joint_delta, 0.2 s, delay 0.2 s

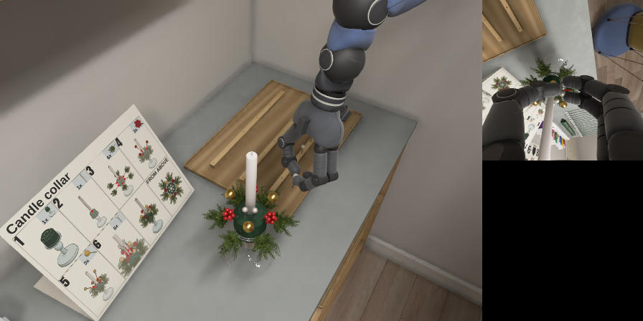R joints 101 63 -118 125 -57 -1 -7, 607 -291 263, 7 27 -96, -92 40 5, 3, tips 0 -14 158, 15 9 159, -15 12 160. Torso joints 919. Base. Camera 400 226 898, 38 -57 -73, -83 -56 0

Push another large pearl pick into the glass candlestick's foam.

R475427505465518492495497t500502499i500501500m500497499 B500500500
